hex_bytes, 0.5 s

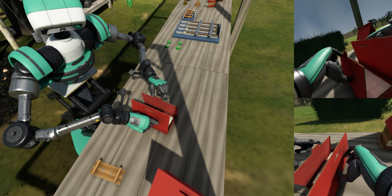R -12 651 462, 34 76 56, 87 -2 -49, 35, tips 15 12 111, 15 81 112, 6 43 74, -9 40 66, -21 39 59. L 45 634 561, 16 72 -67, -59 61 53, 57, tips 15 1 124, 14 -97 125, 6 -44 74, -10 -40 66, -21 -39 60. Base. Camera 1537, -3 74 68, 100 3 0

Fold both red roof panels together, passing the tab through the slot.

84E7FE87680F7057DFA288008008007FC7F87F38008008008008008008008008008498238A4847831A9F6637FD80980A800800800800800800800800800800800800800800800
